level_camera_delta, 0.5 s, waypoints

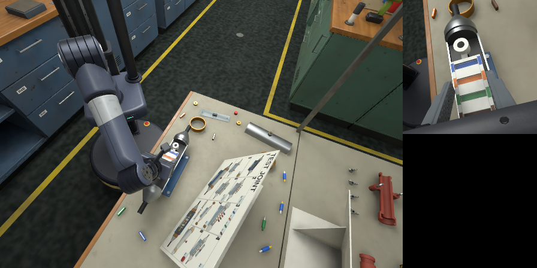R -75 667 330, 27 74 62, 92 0 -39, 48. Base. Camera 785, 7 83 56, 100 -8 0

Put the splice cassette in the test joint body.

R500502500500500500497 B500500500
